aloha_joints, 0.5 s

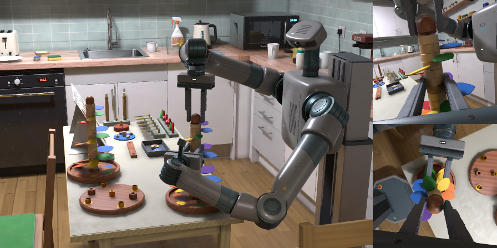R joints 109 2 -79 84 -72 103 -156, 531 104 334, 0 0 -100, 89 -46 0, 41. L joints 44 32 -30 88 138 -91 -68, 532 105 222, -46 -89 0, -89 46 0, 39. Torso joints 568. Base. Camera 867 1934 868, -16 -95 -29, -99 16 0
[0.773, 0.557, -0.532, 1.529, 2.409, -1.593, -1.179, 0.30, 1.905, 0.033, -1.379, 1.470, -1.254, 1.790, -2.725, 0.32, 0.568, 0.000, 0.000, 0.000]

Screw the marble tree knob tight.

[0.774, 0.557, -0.533, 1.528, 2.407, -1.594, -1.179, 0.21, 2.049, 0.044, -1.578, 1.472, -1.110, 1.630, -1.512, 0.01, 0.568, 0.000, 0.000, 0.000]
